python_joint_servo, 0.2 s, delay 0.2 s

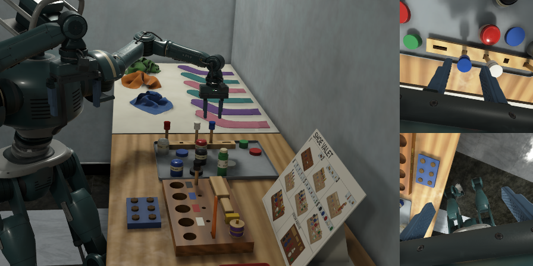R joints 123 30 -83 92 -59 111 -105, 397 -117 399, 0 0 -100, -10 -100 0, 110. L joints 65 116 -74 95 -76 80 -61, 233 623 147, 7 -6 -100, -65 -76 0, 46. Torso joints 361. Base. Camera 1449 -822 859, -61 69 -39, 73 68 5
right.servo_j([2.144, 0.529, -1.445, 1.598, -1.032, 1.942, -1.839])
right.gripper.move(0.110)
left.servo_j([1.141, 2.022, -1.296, 1.666, -1.322, 1.397, -1.059])
left.gripper.move(0.046)
torso.move(0.361)
base.move(0.000, 0.000, 0.000)

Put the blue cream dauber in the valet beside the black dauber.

right.servo_j([2.144, 0.528, -1.445, 1.598, -1.032, 1.943, -1.838])
left.servo_j([1.136, 2.026, -1.307, 1.661, -1.328, 1.378, -1.048])
